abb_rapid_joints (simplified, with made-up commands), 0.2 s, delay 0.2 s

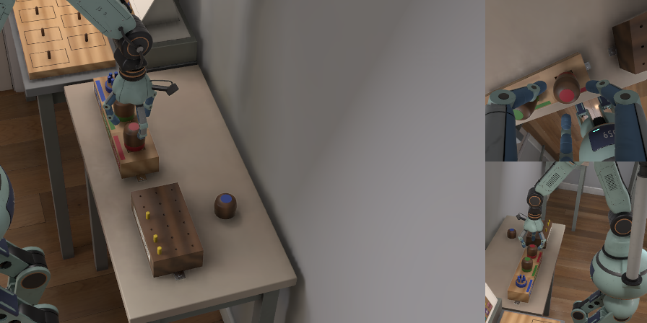R joints -7 14 123 -2 34 152, 374 44 130, 0 0 -100, -81 -59 0, 70, tips 0 -43 146, 37 21 146, -37 22 146. Torso joints 271. Base. Camera 84 -1274 1427, 28 63 -72, 94 -33 7
MoveAbsJ [-6.6,14.5,123.4,-2.0,34.1,152.3], v10, fine, tool0;
g_MoveTo 69.7;
Set_thumb [0.0,-42.7,146.1];
Set_index [37.3,21.2,146.4];
Set_middle [-37.0,21.7,146.4];
Set_torso [270.8];
Set_base [0.0,0.0,0.0];

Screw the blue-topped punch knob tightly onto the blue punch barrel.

MoveAbsJ [2.7,18.2,113.8,0.3,40.2,111.6], v300, fine, tool0;
Set_index [37.2,21.3,146.3];
Set_middle [-36.9,21.5,146.3];
Set_base [-0.1,0.2,0.0];
